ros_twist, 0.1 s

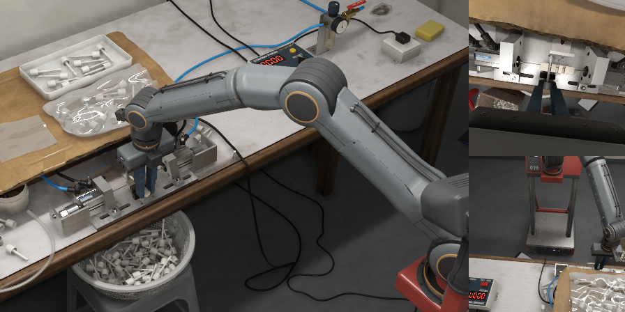R 761 296 46, 11 0 -99, 0 -100 0, 18. Camera -429 994 1383, 58 -47 -67, -61 -79 3

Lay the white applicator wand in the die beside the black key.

twist: {linear: {x: 0.000, y: 0.000, z: 0.000}, angular: {x: 0.00, y: 0.00, z: 0.00}}
gripper: {position: 0.035}
